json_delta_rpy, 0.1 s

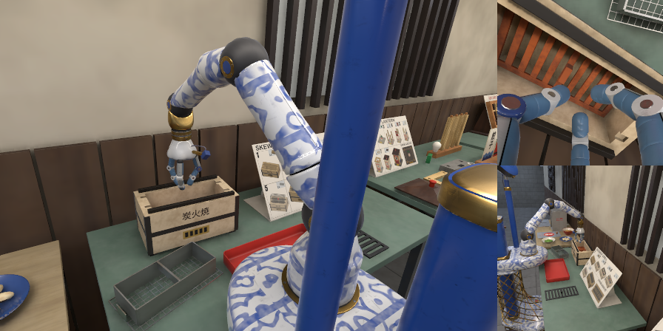R 569 101 203, 0 0 -100, 2 100 0, 25, tips 0 -20 147, 18 10 147, -18 11 146. Base. Camera -245 400 625, 77 -51 -38, -54 -84 5

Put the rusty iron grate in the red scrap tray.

{"arm": {"position": {"x": 6.6, "y": -3.8, "z": -2.0}, "rotation": {"roll": 0.3, "pitch": 0.4, "yaw": -0.6}}}
